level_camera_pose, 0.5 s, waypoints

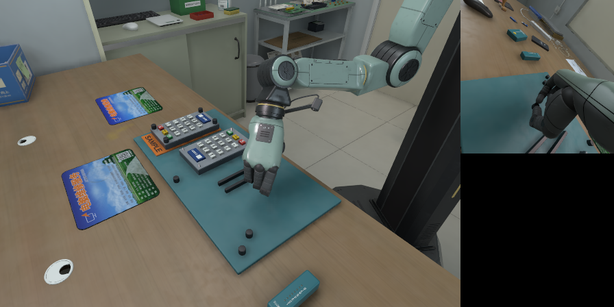R 76 481 477, -1 100 0, -31 0 -95, 0, tips 22 42 128, 24 70 130, 8 52 82, -13 49 73. Base. Camera 522, -2 62 78, 100 2 0
R519620369499600500469500405000t500500500i500500500m500500500r500500500 B500500500

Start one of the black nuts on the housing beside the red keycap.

R514616396500600500511500401000t500504499i501496499m500501496r500501496
